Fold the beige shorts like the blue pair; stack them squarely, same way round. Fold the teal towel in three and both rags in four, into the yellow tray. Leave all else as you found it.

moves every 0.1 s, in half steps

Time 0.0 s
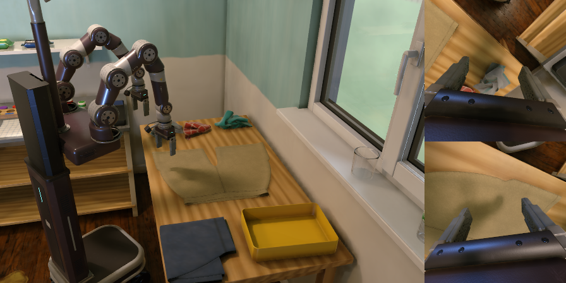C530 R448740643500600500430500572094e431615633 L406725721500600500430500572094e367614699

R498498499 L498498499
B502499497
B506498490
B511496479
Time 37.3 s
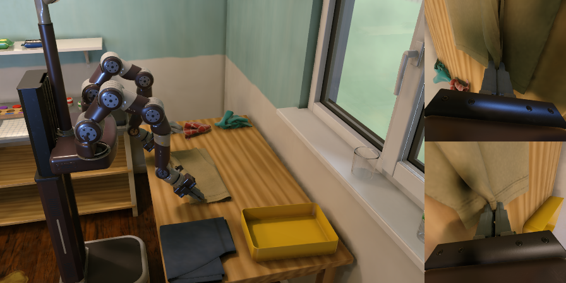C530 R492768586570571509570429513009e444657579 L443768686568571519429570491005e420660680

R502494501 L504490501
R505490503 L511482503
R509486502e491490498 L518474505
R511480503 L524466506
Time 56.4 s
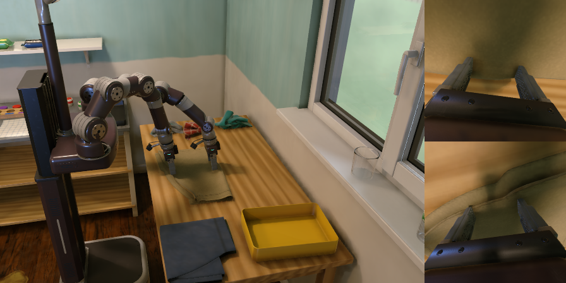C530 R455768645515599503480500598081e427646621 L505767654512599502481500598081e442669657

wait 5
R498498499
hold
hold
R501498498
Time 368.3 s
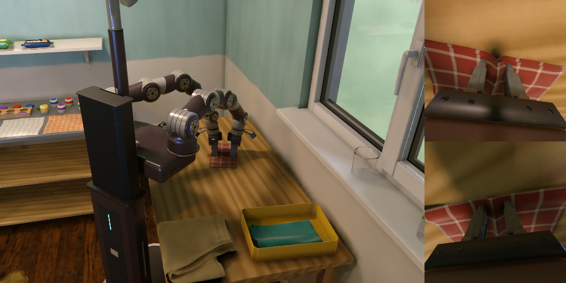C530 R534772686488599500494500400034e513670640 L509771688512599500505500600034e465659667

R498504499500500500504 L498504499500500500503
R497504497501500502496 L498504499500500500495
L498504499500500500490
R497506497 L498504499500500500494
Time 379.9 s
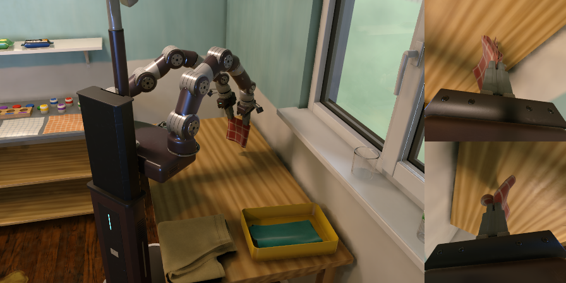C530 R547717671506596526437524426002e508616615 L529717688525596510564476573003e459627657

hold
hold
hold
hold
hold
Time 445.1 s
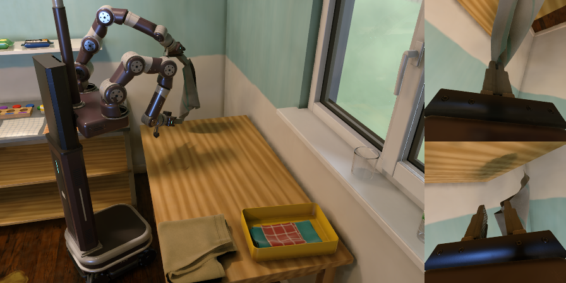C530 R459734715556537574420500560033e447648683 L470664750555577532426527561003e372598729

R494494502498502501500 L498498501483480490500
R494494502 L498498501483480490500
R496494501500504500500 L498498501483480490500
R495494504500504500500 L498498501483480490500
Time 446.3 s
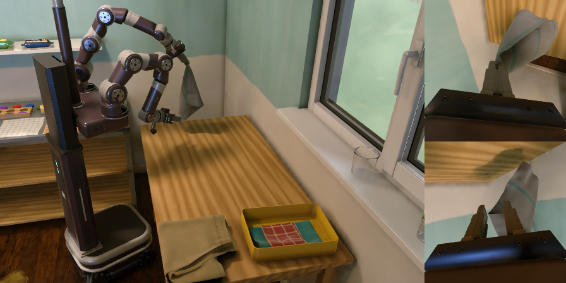C530 R457731717559540570423500564033e442644689 L471664750557578526419558505003e372597731

R494494502 L498498501483480490500
R494494502500502500500 L499498502483480490500
R496496501500502500500 L498498501483480492500
R496496501500502500500 L498498501486484494500
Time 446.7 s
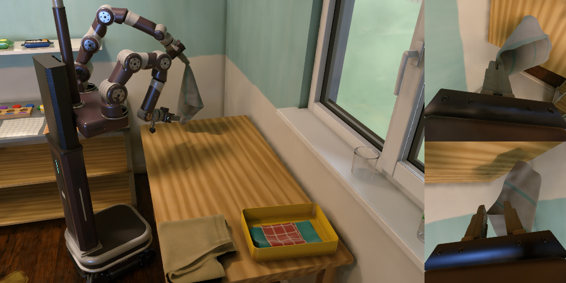C530 R456730717560540569425500566033e440643692 L471664751558577525423562485003e372597731

R496496501 L498498501490488494500
R496496501500502500500 L498498499495492495500
L498498499497496497500
hold
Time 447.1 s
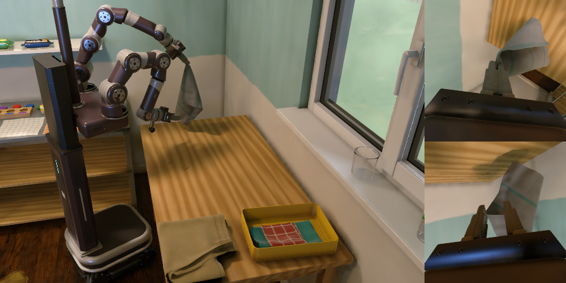C530 R456730717561540568425500566033e439642693 L471665751559577525426564478003e372597731

hold
hold
hold
hold
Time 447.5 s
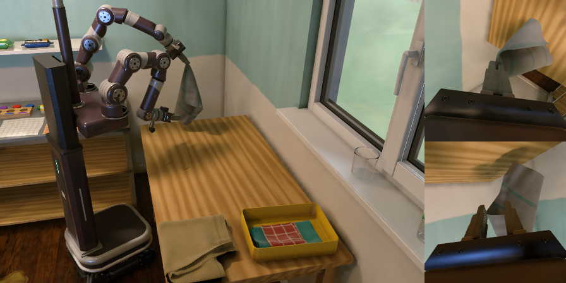C530 R456730717561540568425500566033e439642693 L471665751559577525426564478003e372597731

hold
hold
hold
hold
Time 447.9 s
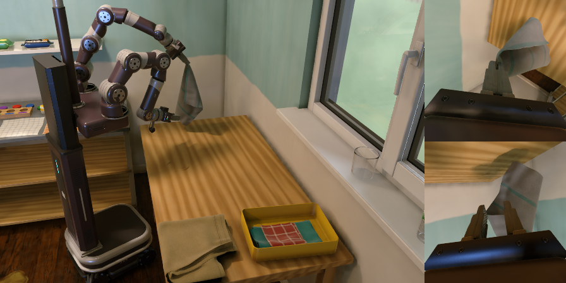C530 R456730717561540568425500566033e439642693 L471665751559577525426564478003e372597731

hold
hold
hold
hold
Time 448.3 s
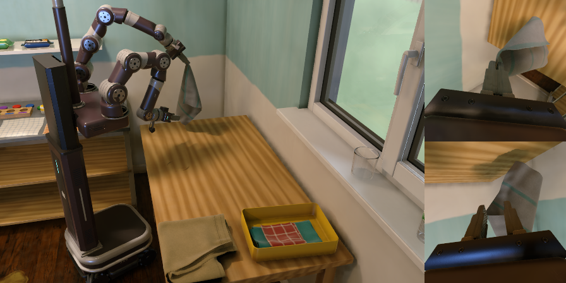C530 R456730717561540568425500566033e439642693 L471665751559577525426564478003e372597731

hold
hold
hold
hold
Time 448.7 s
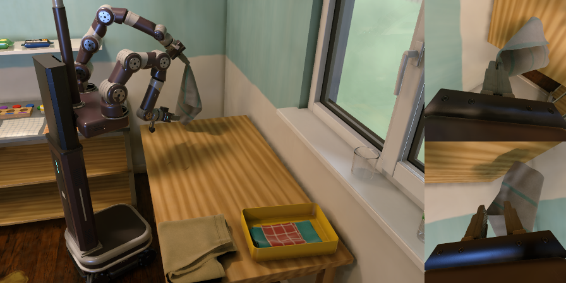C530 R456730717561540568425500566033e439642693 L471665751559577525426564478003e372597731

hold
hold
hold
hold
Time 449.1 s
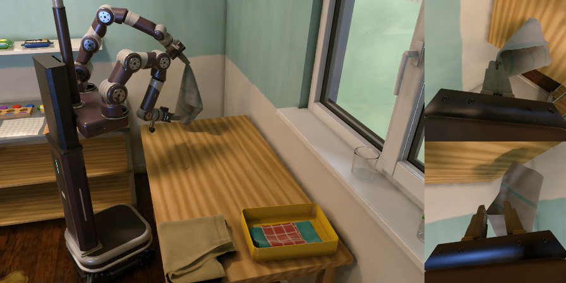C530 R456730717561540568425500566033e439642693 L471665751559577525426564478003e372597731

hold
hold
R497494505500504500500
R496490509500508500500
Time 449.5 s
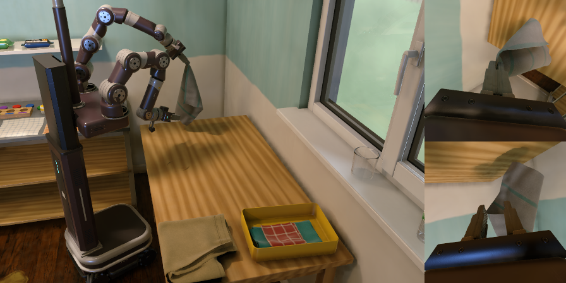C530 R456729718562540567427500568033e437642694 L471665751559577525426564478003e372597731

R496484516499512498500
R496478522501516498500
R495474526501520498500
R496474528501522498500
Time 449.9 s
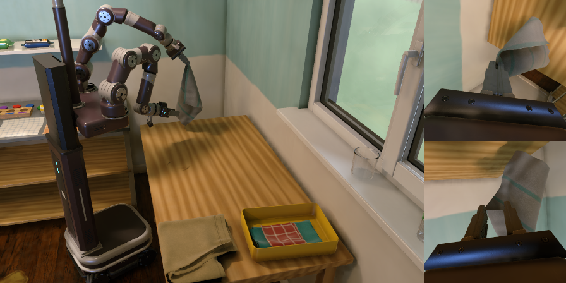C530 R455725723570539559436500577033e426637703 L471665751559577525426564478003e372597731

R496472530501524498500
R498472530501526498500
R498474530501526496500
R500476529503526495500
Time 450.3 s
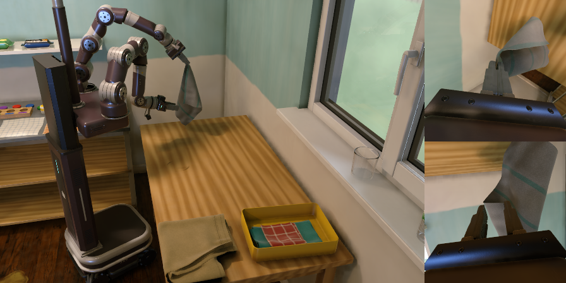C530 R455720730581537545451501587033e411630710 L471665751559577525426564478003e372597731

R504478530501528498500
R509478531501528498500
R510480528501524498500
R509484524501520498500
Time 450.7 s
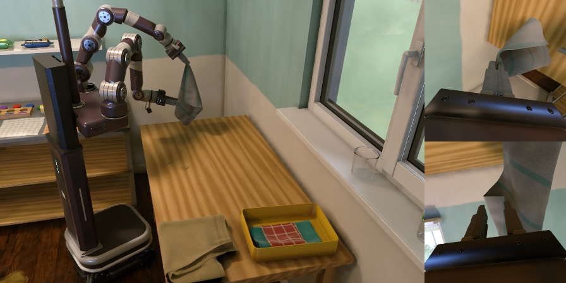C530 R457716737589535530468501595033e403627712 L471665751559577525426564478003e372597731

R507488517500516500500
R503492512500512500500
R500494506
hold
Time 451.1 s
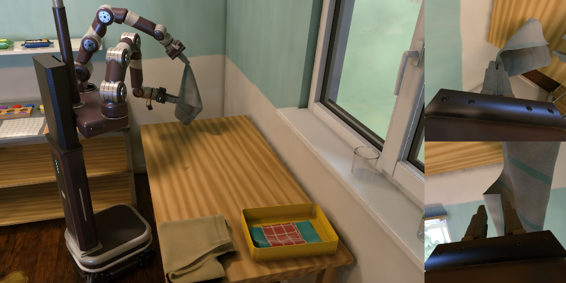C530 R458714739591535523475500597033e402626714 L471665751559577525426564478003e372597731

hold
hold
hold
R499498498
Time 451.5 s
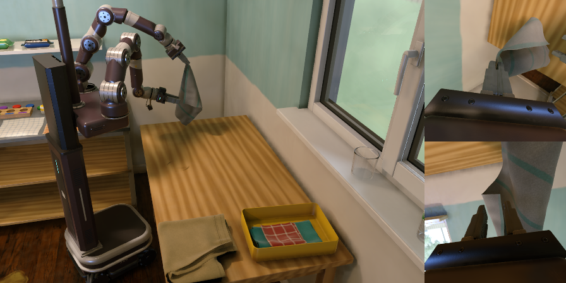C530 R458714739591535524475500597033e402626713 L471665751559577525426564478003e372597731

R501498498
hold
hold
hold
R502500501
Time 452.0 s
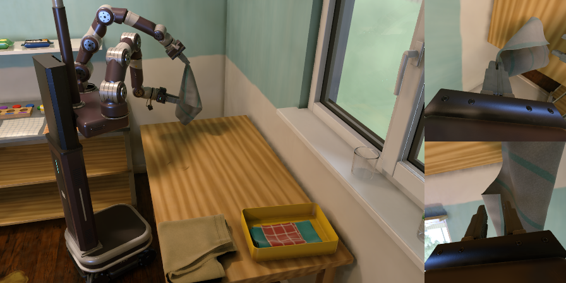C530 R459714739591535524475500597033e402626713 L471665751559577525426564478003e372597731

R505500505
R510502507
R515506508500500500503
R519508509
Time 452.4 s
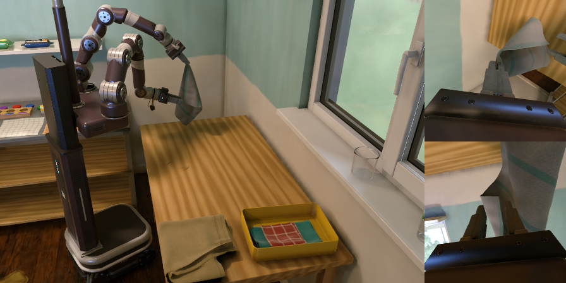C530 R462715741591534523475501597036e404627714 L471665751559577525426564478003e372597731

R522506510500500500495
R523508508
R523508506
R522506504
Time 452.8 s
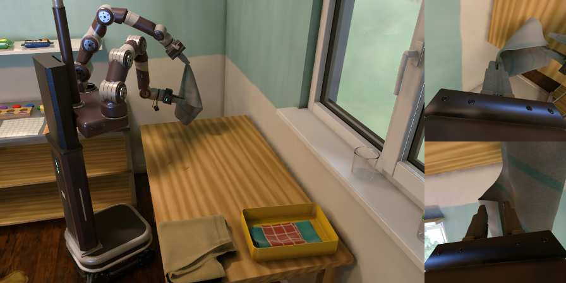C530 R467718743591534523475501597031e408630715 L471665751559577525426564478003e372597731

R518504503
R513502502
R509500502502500499503
hold
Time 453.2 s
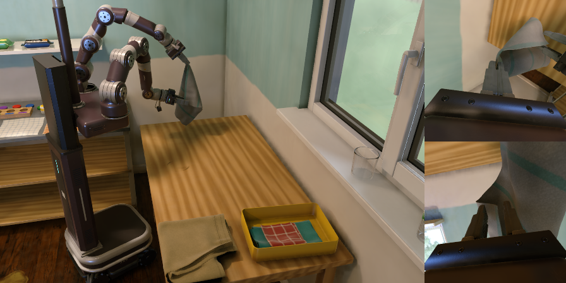C530 R471718744591534523475500597035e411631715 L471665751559577525426564478003e372597731

hold
R498500499500500500496
hold
hold
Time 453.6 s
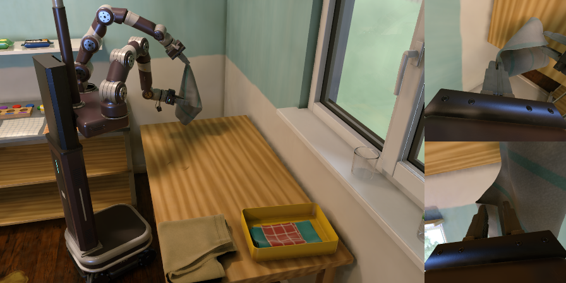C530 R470718744591534523475500597030e411631715 L471665751559577525426564478003e372597731

hold
R499498498500500500492
hold
hold
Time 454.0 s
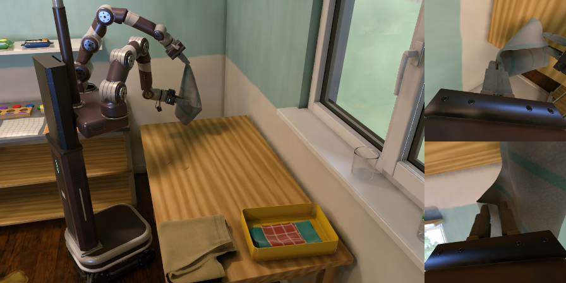C530 R471718744591534523475500597022e411631715 L471665751559577525426564478003e372597731

hold
R498498499500500500493
hold
hold
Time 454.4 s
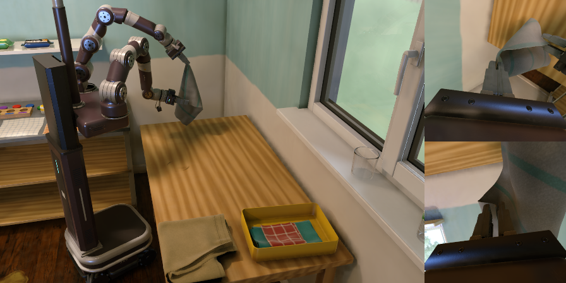C530 R470718744591534523475500597015e411631715 L471665751559577525426564478003e372597731

hold
hold
hold
hold
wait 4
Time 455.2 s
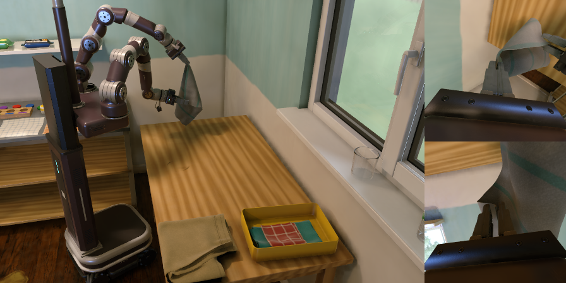C530 R470718744591534523475500597015e411631715 L471665751559577525426564478003e372597731

hold
hold
hold
hold
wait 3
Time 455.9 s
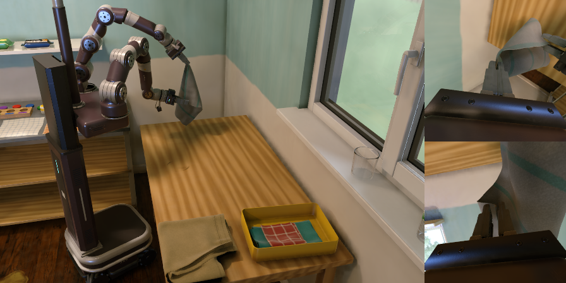C530 R470718744591534523475500597015e411631715 L471665751559577525426564478003e372597731

hold
hold
hold
hold
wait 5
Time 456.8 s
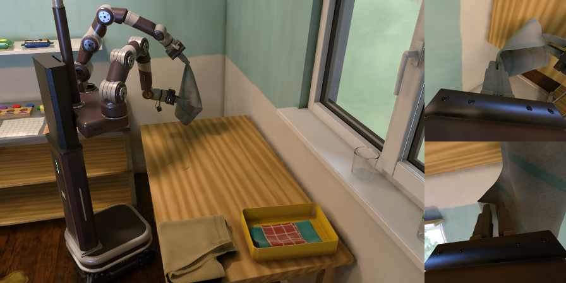C530 R470718744591534523475500597015e411631715 L471665751559577525426564478003e372597731

hold
hold
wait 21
R498498501500500500492
R498498501500500500492
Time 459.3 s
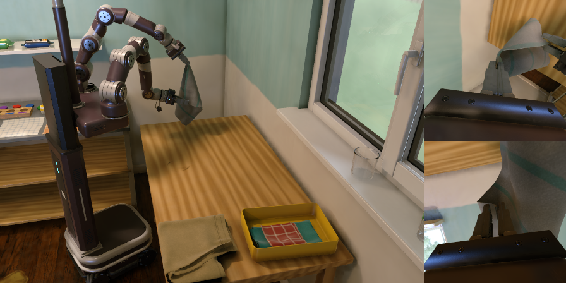C530 R470718744591534523475500597014e411631715 L471665751559577525426564478003e372597731

R498498499500500500493
hold
hold
hold
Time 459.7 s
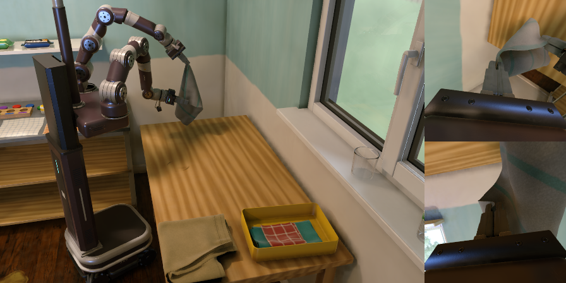C530 R470718744591534523475500597007e411631715 L471665751559577525426564478003e372597731

hold
hold
hold
hold
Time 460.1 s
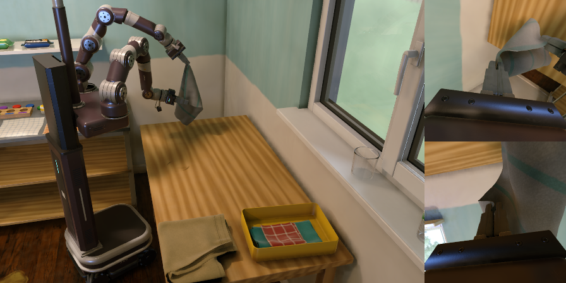C530 R470718744591534523475500597007e411631715 L471665751559577525426564478003e372597731

hold
hold
hold
hold
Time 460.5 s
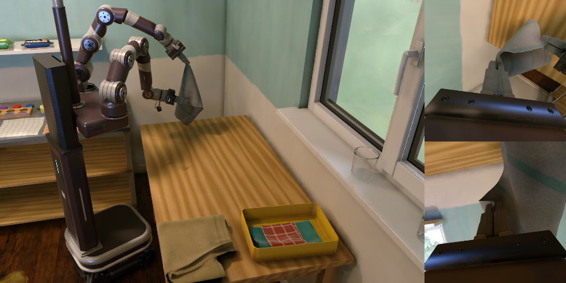C530 R470718744591534523475500597007e411631715 L471665751559577525426564478003e372597731

hold
hold
hold
hold
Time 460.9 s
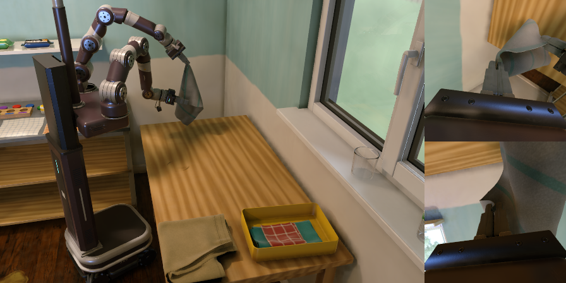C530 R470718744591534523475500597007e411631715 L471665751559577525426564478003e372597731

hold
R499498498
hold
hold
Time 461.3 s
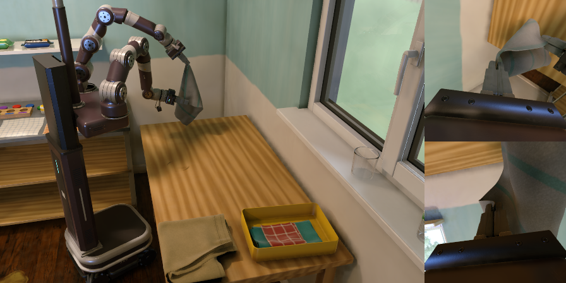C530 R470718744591535523475500597007e411631715 L471665751559577525426564478003e372597731

hold
hold
hold
hold
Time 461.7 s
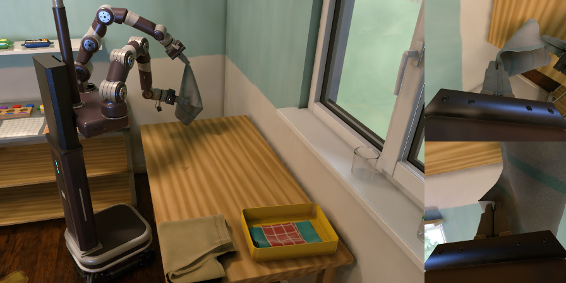C530 R470718744591534523475500597007e411631715 L471665751559577525426564478003e372597731

hold
hold
hold
hold
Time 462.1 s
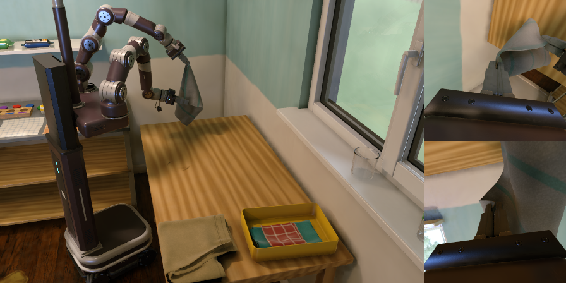C530 R470718744591534523475500597007e411631715 L471665751559577525426564478003e372597731

hold
hold
hold
hold
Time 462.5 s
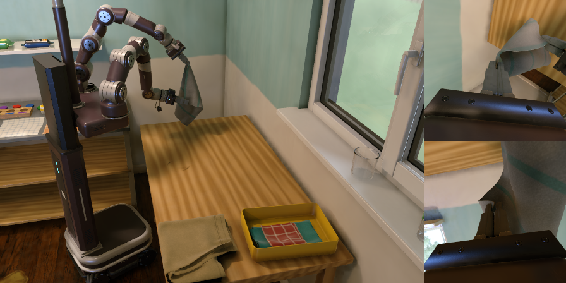C530 R470718744591534523475500597006e411631715 L471665751559577525426564478003e372597731

hold
hold
hold
hold
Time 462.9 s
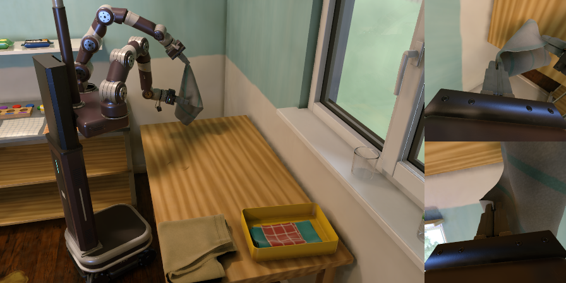C530 R470718744591534523475500597006e411631715 L471665751559577525426564478003e372597731

hold
hold
hold
hold
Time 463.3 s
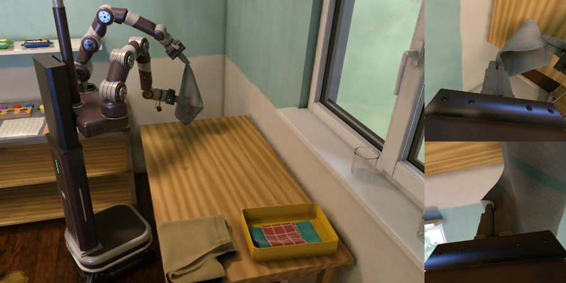C530 R470718744591534523475500597007e411631715 L471665751559577525426564478003e372597731

hold
hold
hold
hold
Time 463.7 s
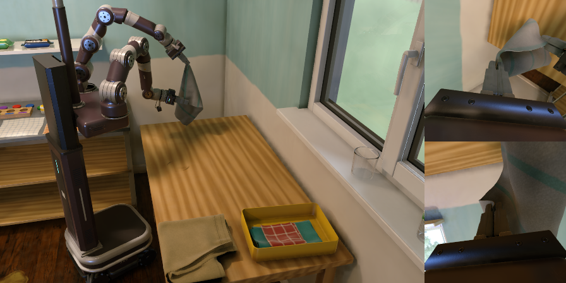C530 R470718744591534523475500597007e411631715 L471665751559577525426564478003e372597731

hold
hold
hold
hold
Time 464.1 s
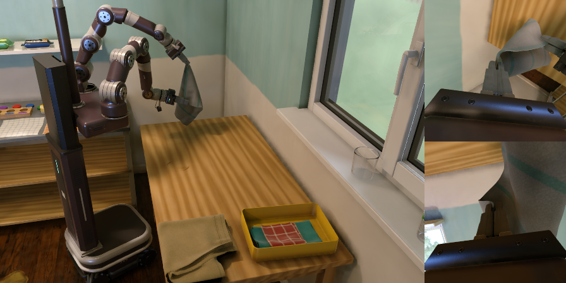C530 R470718744591534523475500597007e411631715 L471665751559577525426564478003e372597731

hold
hold
hold
hold
